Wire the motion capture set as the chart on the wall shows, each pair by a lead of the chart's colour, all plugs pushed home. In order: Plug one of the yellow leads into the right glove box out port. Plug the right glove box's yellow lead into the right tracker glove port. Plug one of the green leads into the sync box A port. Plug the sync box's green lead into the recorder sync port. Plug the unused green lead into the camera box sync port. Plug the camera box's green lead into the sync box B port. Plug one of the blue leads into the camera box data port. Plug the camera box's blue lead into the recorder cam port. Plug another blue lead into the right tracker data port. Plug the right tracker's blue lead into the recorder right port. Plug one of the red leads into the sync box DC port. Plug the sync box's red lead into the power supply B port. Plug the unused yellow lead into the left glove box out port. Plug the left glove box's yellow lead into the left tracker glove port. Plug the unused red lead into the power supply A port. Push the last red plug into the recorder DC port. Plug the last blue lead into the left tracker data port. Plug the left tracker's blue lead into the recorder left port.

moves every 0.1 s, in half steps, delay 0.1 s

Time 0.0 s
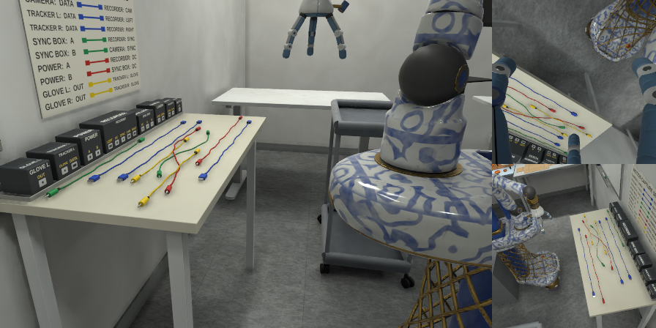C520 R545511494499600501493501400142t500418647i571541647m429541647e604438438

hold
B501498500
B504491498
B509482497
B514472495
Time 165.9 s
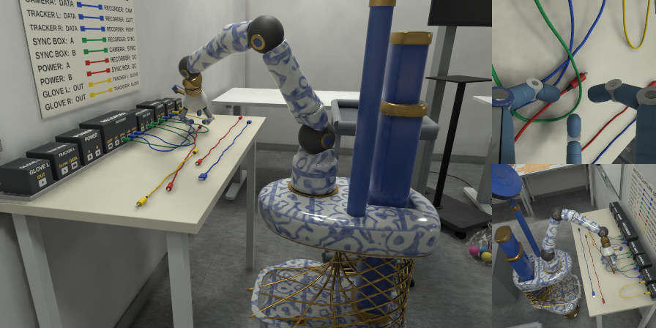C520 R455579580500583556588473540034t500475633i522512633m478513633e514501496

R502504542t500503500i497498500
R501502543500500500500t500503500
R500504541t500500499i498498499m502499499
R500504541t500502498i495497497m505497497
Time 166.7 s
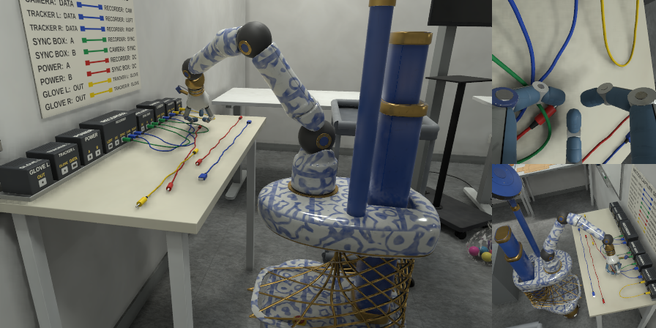C520 R455582597500583555588473540020t500480631i515509631m485508631e507504505

R501526486t500500501i502501502
R500512470
R501506461m499500501
R501504456
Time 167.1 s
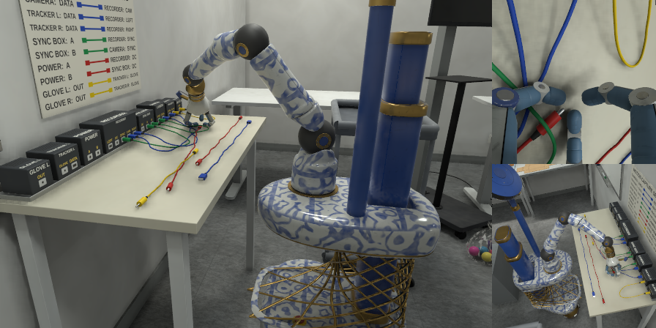C520 R455587595500583556588474540022t500481632i517509632m484510632e506505504

R502504453t500500501
R502504453
R500502466t500499501
R503502480
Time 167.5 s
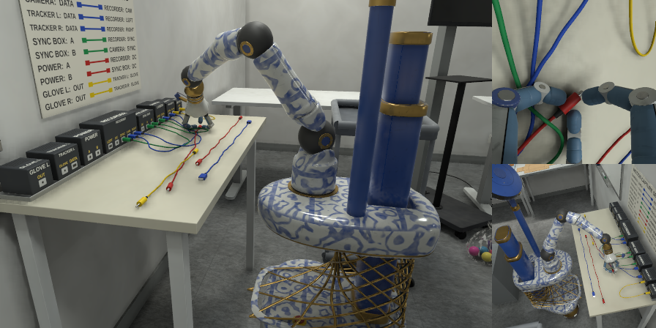C520 R455587586500583556588474539022t500481633i517510633m484510633e509504498

R501502490t500499500
hold
hold
hold
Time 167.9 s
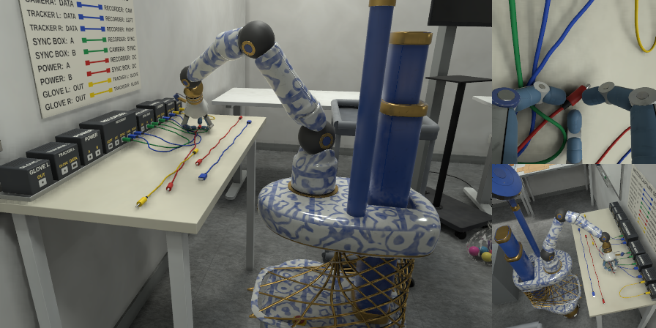C520 R455587585500583556588474540022t500481633i517510633m484510633e509504497

Rm499499500
Rt500505500i496498500m504497500
hold
Rt500505500i496497500
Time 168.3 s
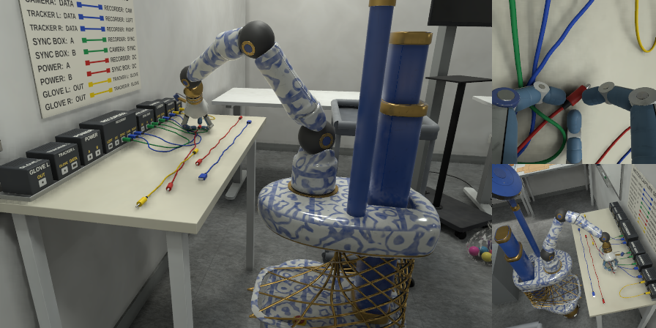C520 R455587585500583555588474540019t500483633i515509633m485509633e509504497

Rt500504500i495497500m504497500
Rt500504500m504497500
Rt500504500i500500499m504497500
Rt500500499i501500500m505498500
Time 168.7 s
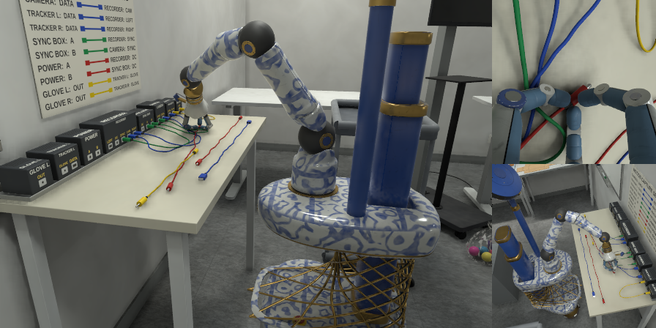C520 R455587584500583556588473540010t500487633i512507633m489506633e509504497

Rt500503497i496497497m504498497
Rt500504497i493496497m506497495
Rm505497496
hold
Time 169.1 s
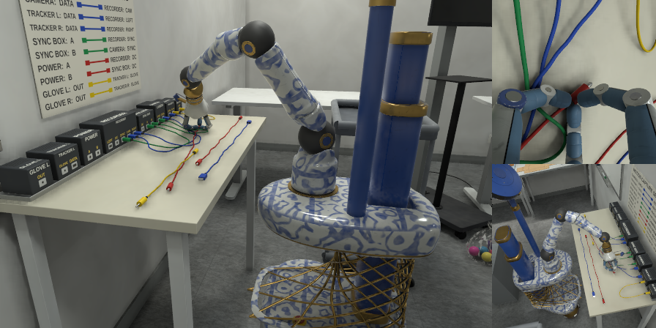C520 R455587584500583556588473540008t500488632i511506632m491506633e509504497

R501504502
hold
R501506502
hold
